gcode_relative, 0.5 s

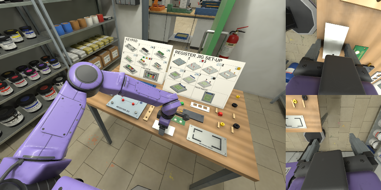R 432 -551 1198, 0 0 -100, 0 -100 0, 94. L 470 -4 893, 0 0 -100, 98 -19 0, 74. Base. Head 16 45. Camera 128 22 1471, 68 19 -71, 27 -96 0

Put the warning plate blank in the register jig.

T2 G91 G1 X0.1 Y-0.2 Z3.5 A0.0 B0.0 C0.0 S44.9
